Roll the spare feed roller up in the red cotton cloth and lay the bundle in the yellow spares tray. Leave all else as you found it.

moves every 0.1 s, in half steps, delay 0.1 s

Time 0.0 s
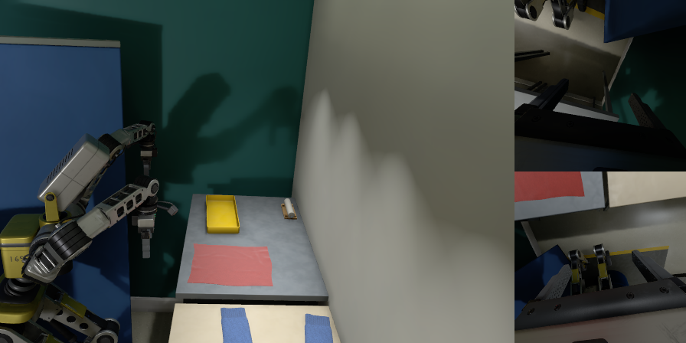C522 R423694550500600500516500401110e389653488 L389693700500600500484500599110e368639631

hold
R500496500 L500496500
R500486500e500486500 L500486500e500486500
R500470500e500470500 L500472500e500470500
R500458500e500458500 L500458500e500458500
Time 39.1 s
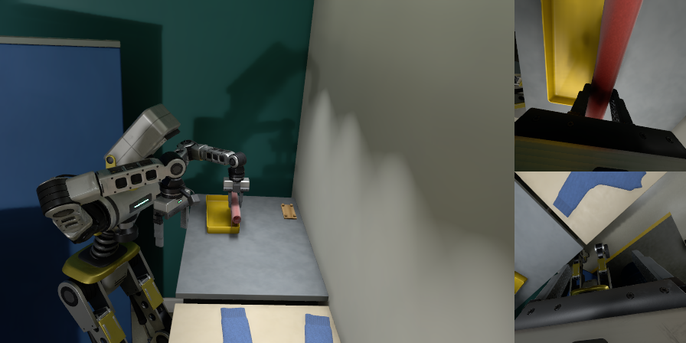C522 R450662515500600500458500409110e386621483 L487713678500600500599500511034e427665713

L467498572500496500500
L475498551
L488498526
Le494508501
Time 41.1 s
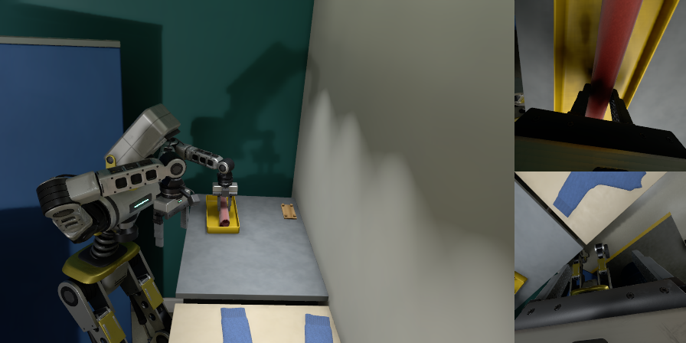C522 R450662515500600500458500409110e386621483 L475729686500600500599500512034e409663712

L472524497
L484514498e487506498
hold
hold
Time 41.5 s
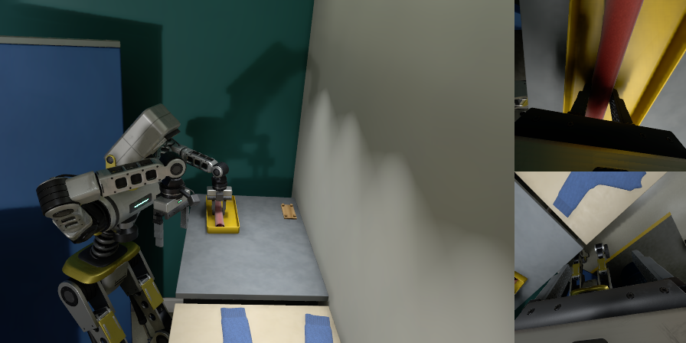C522 R449662515500600500458500409110e386621483 L472731686501600500599499512034e406664711

hold
L500502500500500500516
hold
hold
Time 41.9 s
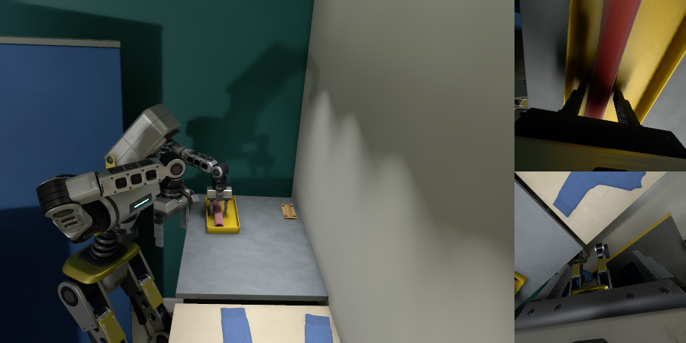C522 R449662515500600500458500409110e386621483 L472731686501600500599499512050e406664711

hold
L500486500
L500464500
L500440500
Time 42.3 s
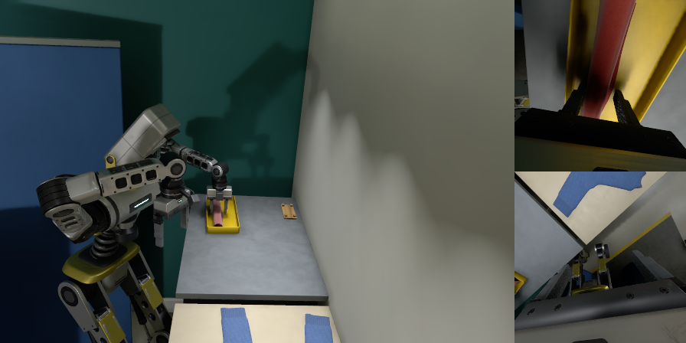C522 R449662515500600500458500409110e386621483 L472726686501600500599499512050e405663711

L500424500
L499416502500500500540e501502498
L500414500500500500540
L500422500499500502540
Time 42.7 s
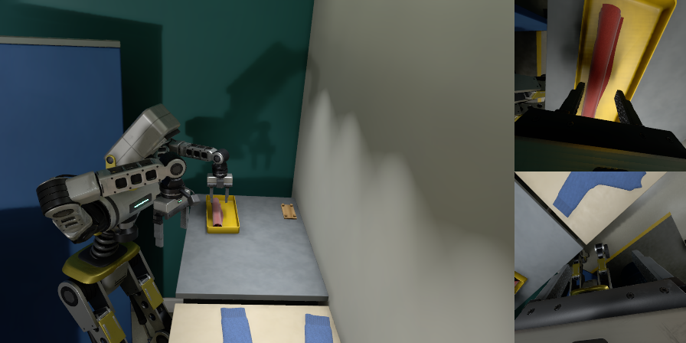C522 R449662515500600500458500409110e386621483 L472711686501600500599499512086e405663711

L500436500499500502524
L500458500e506486499
Le501486498
hold
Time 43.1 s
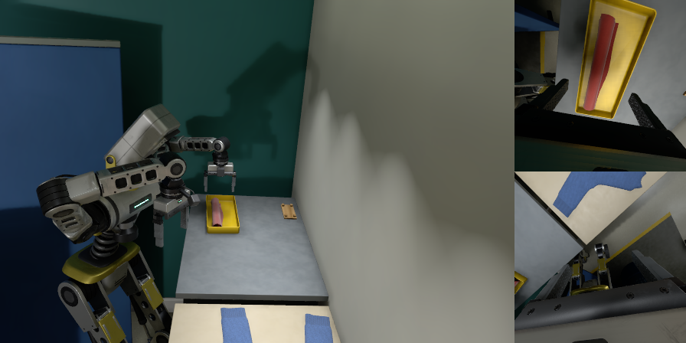C522 R449662515500600500458500409110e386621484 L472701686500600499599500512110e406660711

hold
L500500500
hold
hold
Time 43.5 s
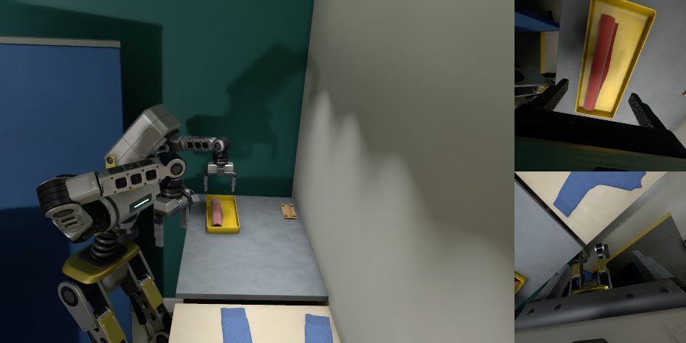C522 R449662515500600500458500409110e386621483 L472701686500600499599500512110e406660711

hold
hold
hold
hold
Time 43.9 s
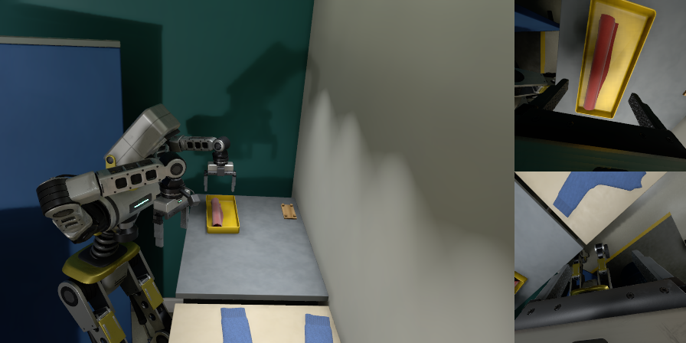C522 R449662515500600500458500409110e386621483 L472701686500600499599500512110e406660711

done
